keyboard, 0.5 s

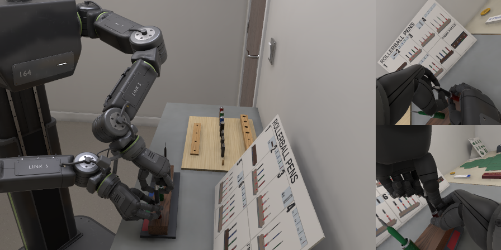R -66 544 590, 80 53 28, 33 0 -94, 7, tips 13 29 105, 19 48 106, 5 50 105, -9 36 47, -18 35 43. L -62 498 592, 7 100 2, -98 7 20, 6, tips 16 -25 90, 16 -50 92, 6 -38 58, -8 -35 52, -18 -34 48. Base. Camera 616, 1 46 89, 100 -2 0

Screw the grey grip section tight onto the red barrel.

R> x7 L> x6 thumb -3 -11 -4 index 2 11 -6
